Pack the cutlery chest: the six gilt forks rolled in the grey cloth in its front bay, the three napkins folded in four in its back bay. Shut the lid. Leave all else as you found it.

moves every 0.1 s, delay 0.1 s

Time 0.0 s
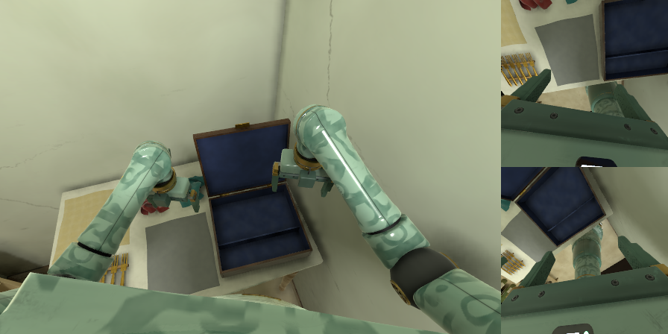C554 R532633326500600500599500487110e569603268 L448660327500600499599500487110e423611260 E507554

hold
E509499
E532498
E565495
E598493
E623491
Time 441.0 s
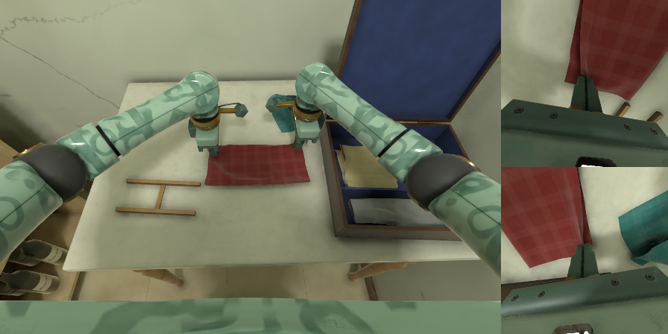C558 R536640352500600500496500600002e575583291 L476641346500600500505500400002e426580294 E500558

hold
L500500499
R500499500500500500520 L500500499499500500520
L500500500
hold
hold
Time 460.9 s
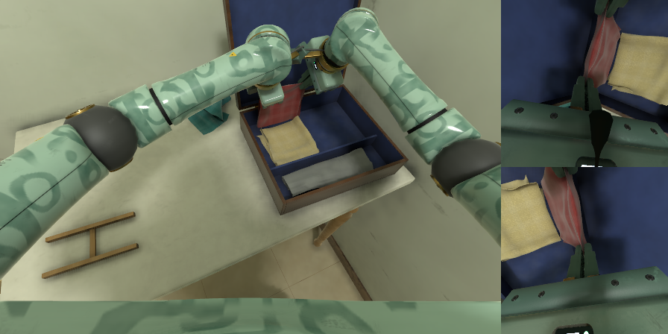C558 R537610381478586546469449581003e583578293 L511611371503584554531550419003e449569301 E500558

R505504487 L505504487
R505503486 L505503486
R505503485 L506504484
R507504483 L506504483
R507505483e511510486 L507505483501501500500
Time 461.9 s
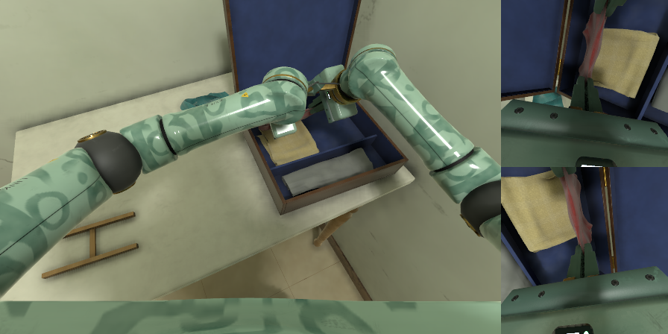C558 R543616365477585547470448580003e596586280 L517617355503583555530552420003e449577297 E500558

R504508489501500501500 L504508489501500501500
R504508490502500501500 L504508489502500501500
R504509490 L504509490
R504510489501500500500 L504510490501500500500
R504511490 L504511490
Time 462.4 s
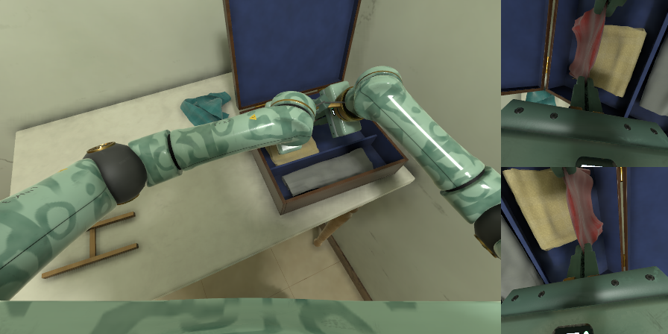C558 R546621359476584549470445578003e600589274 L520622349502582558529555422003e450581294 E500558

R504512490501500500500 L504512489501500500500e501504497
R504513490 L504513489
R503513490 L503513490
R503513490501500501500 L503512491
R502508494 L502508494501500500500
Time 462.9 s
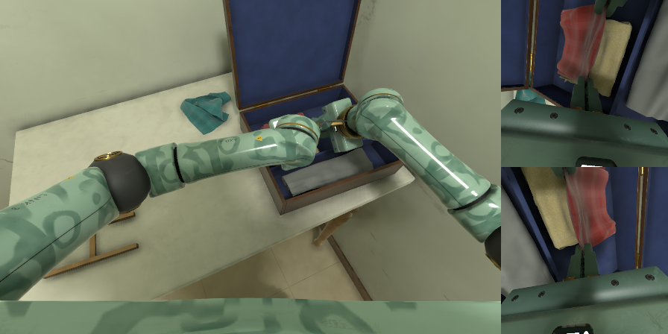C558 R548628354476583550470444578003e603592268 L522629344502581559529556422003e451584292 E500558

R501502498500500500500
hold
hold
hold
R500499499500500500513 L500499500500500501513
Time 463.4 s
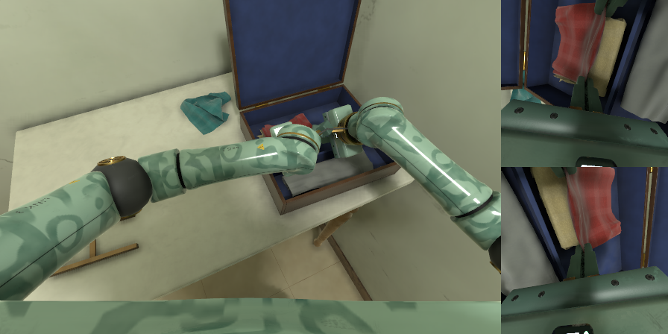C558 R548630352476583551471444577003e604592266 L522631342502580559530556423003e451585291 E500558

hold
L500498499
R500499499
R500498499
R501497499 L500499499
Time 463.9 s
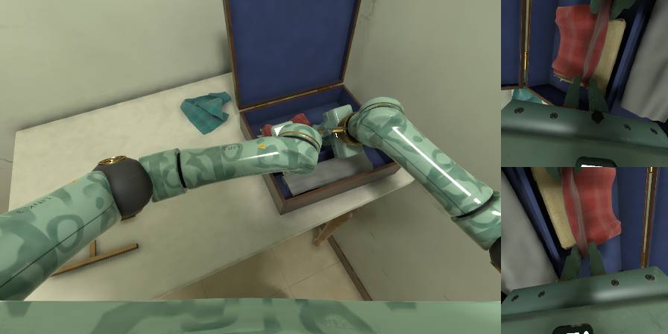C558 R548630352476583551471444577016e604592266 L522631342501580559529556423016e452585291 E500558

R502492496 L500493495
R503487492 L499487490
R504485490 L499484488
R504483490 L500483489
R504477493 L499478492
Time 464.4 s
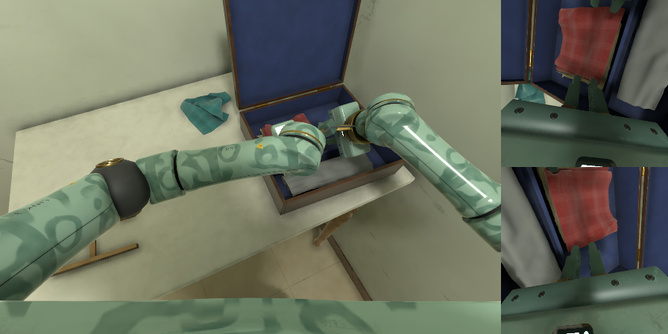C558 R550624349476583551471444577016e607591265 L522625338502580559529556423016e451586291 E500558

R503471497 L498472495
R501467498 L497468496e500494504
R501469498 L498470497500500500500
R501481499e501496505 L499481498
Re499501501
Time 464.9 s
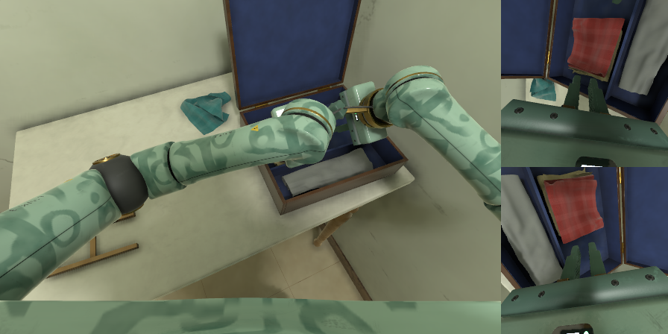C558 R551609347476583551471444577016e611585267 L521611336502581559529556423016e451584292 E500558

hold
hold
L488500502498494497513
L477500504495489494500
L473500505494487494500
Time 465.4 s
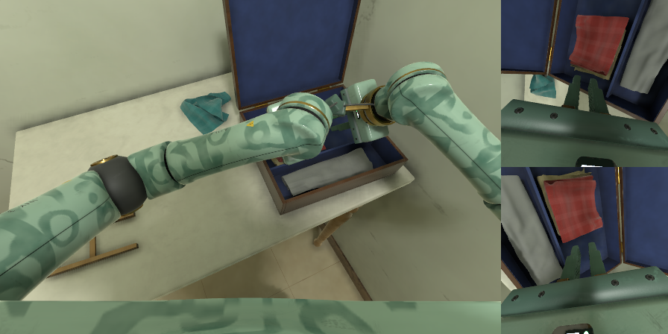C558 R551609347475583551471444577016e611585268 L518610337501582557535554423028e450585291 E500558

L474501505494487494500
L476500506494487494500
L476500506494487494500
L477500506495487494500e488502499
L478501505495487494500
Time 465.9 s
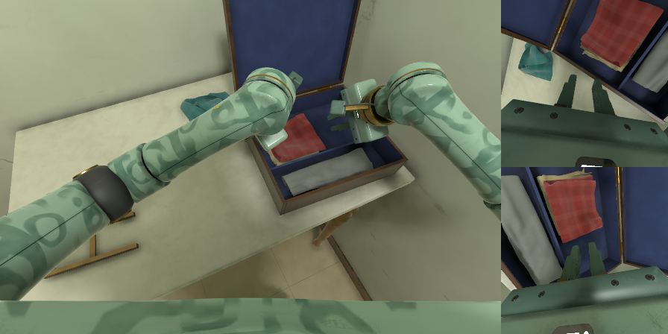C558 R551609347475583551471444577016e611585268 L504610340498588547559539429029e443588289 E500558

L480500506494487494500
L481500506494487494500
L482500507496487495500
L483501507497486495500
L482502507498486496500
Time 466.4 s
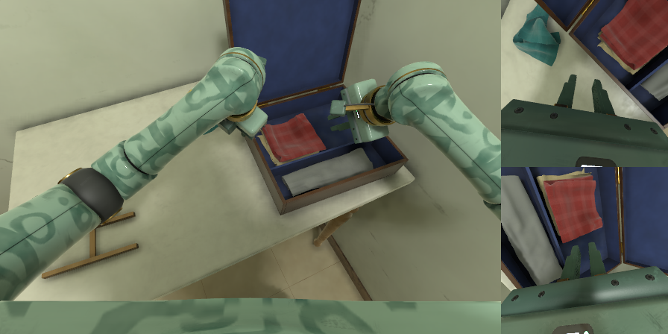C558 R551609347476583551471444577016e611585268 L494611343497592539578526443029e439589289 E500558

L482503507498487496500
L483504507498486496500
L484505506498486496500
L484507506498487497500
L484507506498487496500
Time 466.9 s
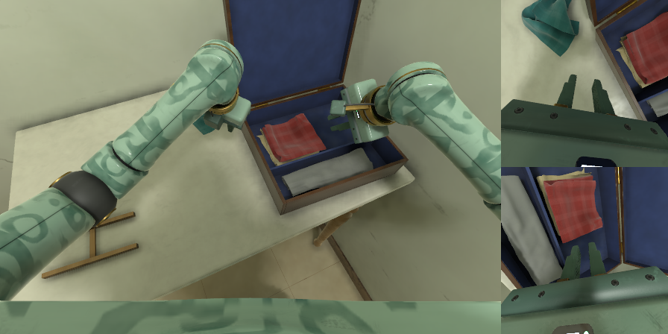C558 R551609347476583551471444577016e611585268 L485613347495594534592518465029e436589288 E500558

L485507507498486496500
L485508507498486496500
L487508507498486496500
L487508507498487496500
L488509507498487496500
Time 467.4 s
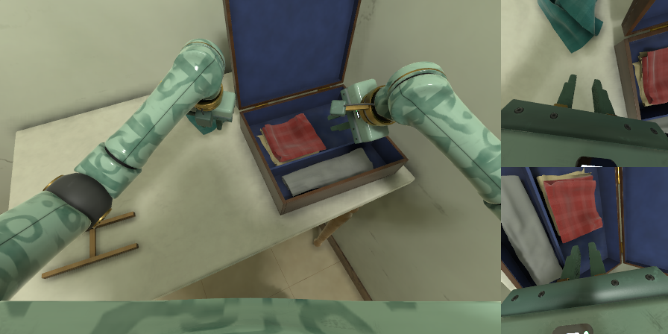C558 R551609347476583551471444577016e611585268 L477618351494596528599509489029e433590287 E500558

L489509508498486496500
L490509508498486496500
L491508509498487496500
L493509509498487496500
L494508509498487497500
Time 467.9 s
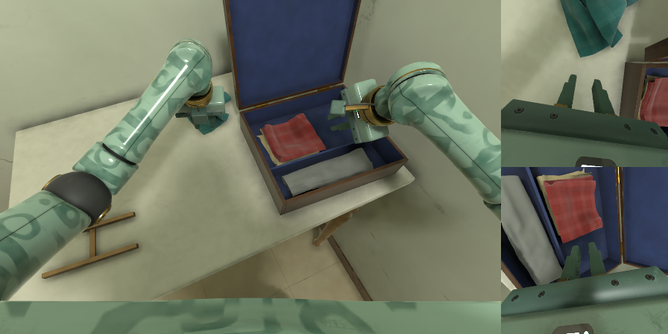C558 R551609347476583551471444577016e611585268 L471623356495597522599502515029e433590287 E500558

L495508510498487498500
L495508510499487498500
L495509510499487499500
L495509510498487499500
L496509510498487499500
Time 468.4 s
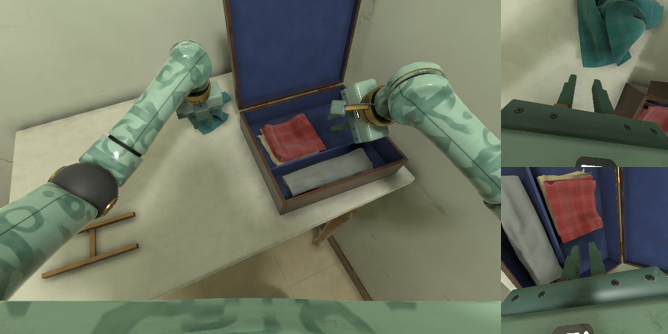C558 R551609347476583551471444577016e611585268 L468628361493598517592500538029e436587290 E500558

L496509510499487499500
L497509511499488499500
L497510511499487499500
L498510511499487498500
L498510510498488498500
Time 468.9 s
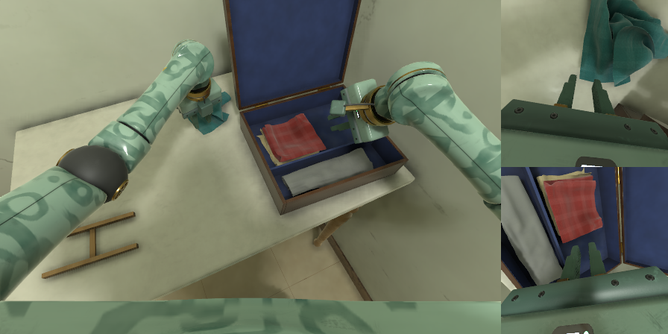C558 R551609347476583551471444577016e611585268 L467634367492599511580500560029e442582294 E500558

L499506506499493499500
hold
hold
L499499499
hold
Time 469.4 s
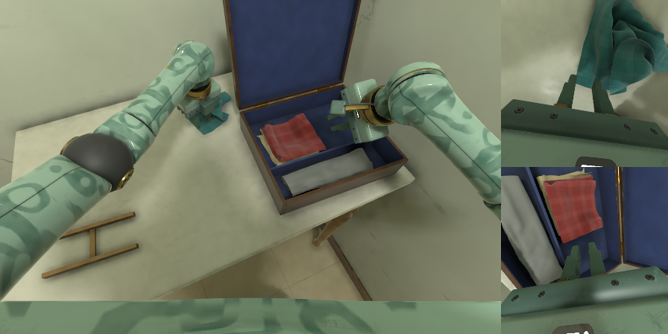C558 R551609347476583551471444577016e611585268 L466636369492599509575500567029e445577297 E500558

hold
L501504500
L501508500500501500500
L502510499500502500500
L503510499501502500500
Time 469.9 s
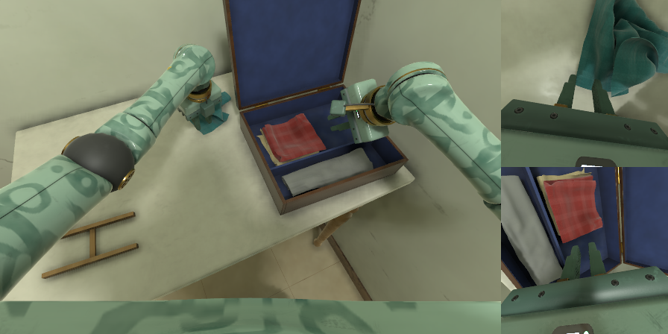C558 R551609347476583551471444577016e611585268 L466639369492599509575500566029e445577297 E500558

L502510499501502500500
L501509500
L501506500
hold
L500501499500500500497
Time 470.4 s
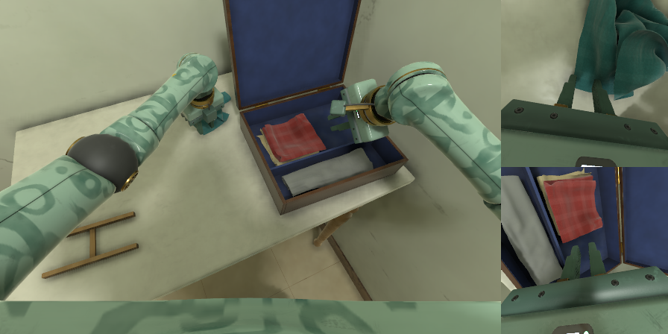C558 R551609347476583551471444577016e611585268 L467643369492599510577499564029e447578297 E500558

L500501499500500500496
hold
L500501499500500500503
hold
hold
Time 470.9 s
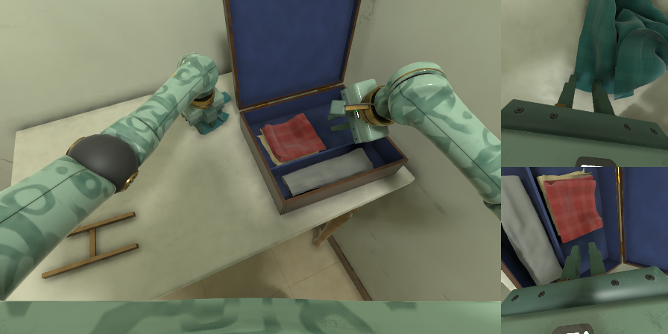C558 R551609347476583551471444577016e611585268 L468643369492599510577499564028e447578297 E500558

L499501500500500499496
hold
L499501500500500500497
hold
hold
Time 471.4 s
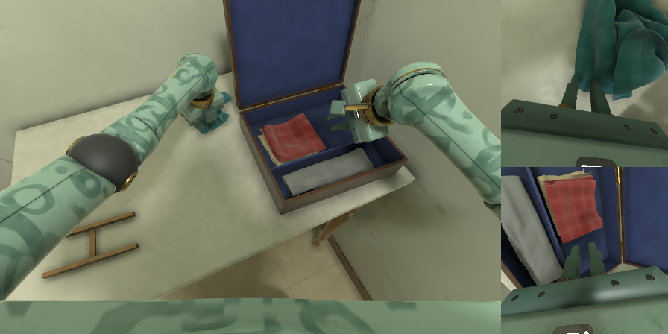C558 R551609347476583551471444577016e611585268 L468643369493599510577499564021e447578297 E500558

hold
L499501500500500500496
hold
L500501499
hold
L500501498
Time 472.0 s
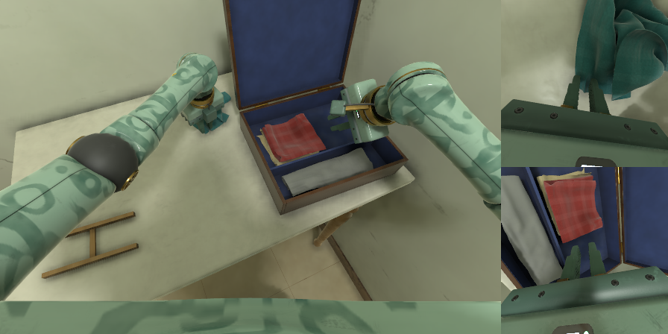C558 R551609347476583551471444577016e611585268 L468643369493599510577499564017e447578297 E500558

L500501498500500500496
L499501499
L499501500
hold
L499501500
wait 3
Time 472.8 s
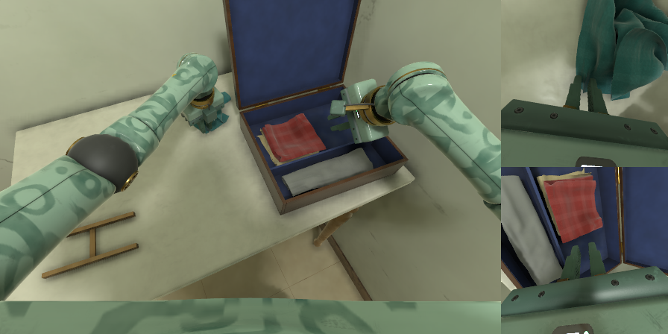C558 R551609347476583551471444577016e611585268 L468643369493599510577499564013e447578297 E500558

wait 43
L499501500
L499501500500500500497
L499501500500500500497
L499501499500500500505
L499501499500500500505
L499501499500500500505
L499501499500500500505
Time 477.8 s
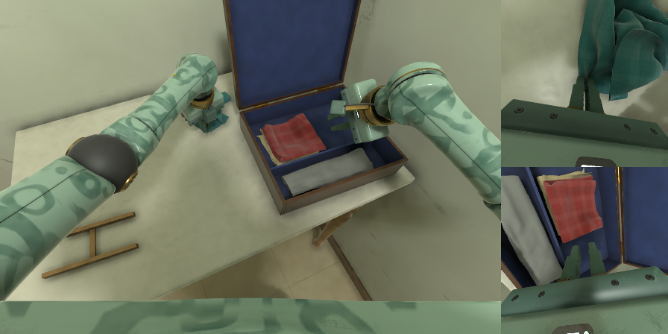C558 R551609347476583551471444577016e611585268 L468643369493599510577499564004e447578297 E500558

L499501499500500500505
hold
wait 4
L499495496500502501500
L499489493501505502500
L499485491502506502500
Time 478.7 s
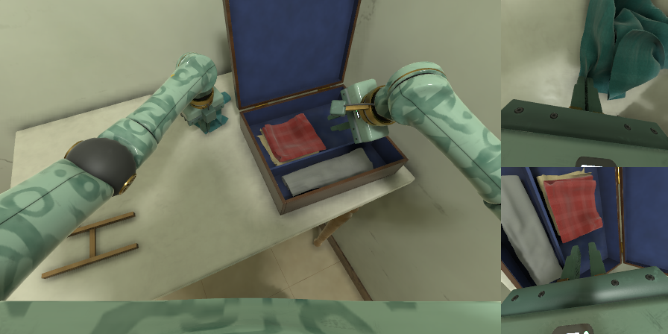C558 R551609347476583551471444577016e611585267 L467641368493599511578499562002e446579296 E500558

L499485492502506502500
L500485492501506502500
L500486492501505502500e491504496
L499491495500503501500e493502499
R499499499 Le498500500
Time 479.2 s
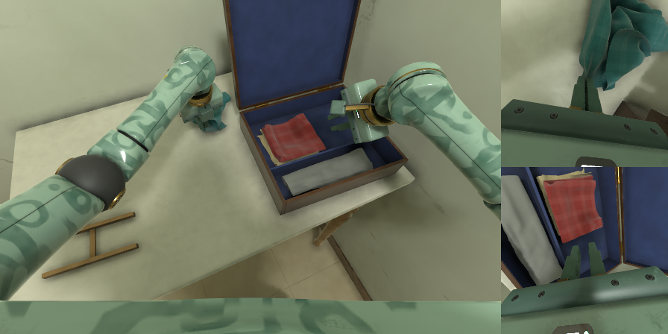C558 R551609347476583551471444577016e611585268 L467634364490598515585500553002e440585292 E500558

hold
hold
hold
hold
L500489496501506502500
L501479493502512503500
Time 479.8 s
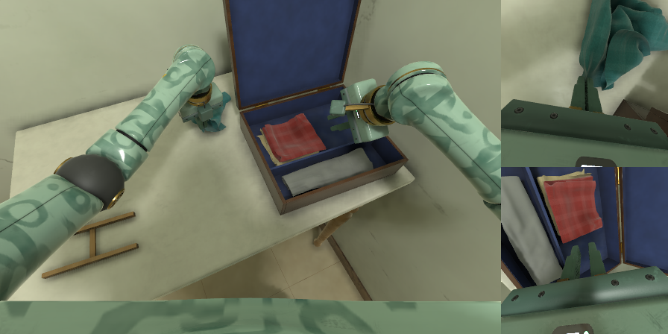C558 R551609347476583551471444577016e611585268 L467634364491598515585500553002e440584292 E500558

L501474491503514504500
L501474492502513504500
L501474493502513504500
L501474493502513504500
L502473492502514504500
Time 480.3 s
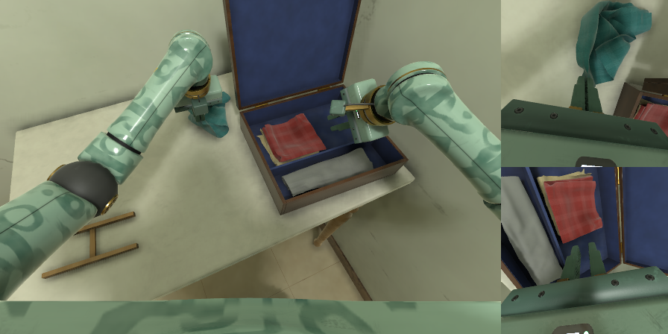C558 R551609347475583551471444577016e611585268 L468621361489597522595504531002e436587290 E500558

L502472493501514504500
L502473493501513504500
L503473494502513504500e495494504
L502472494503512505500e488487509
L502471494503511506500e483479513
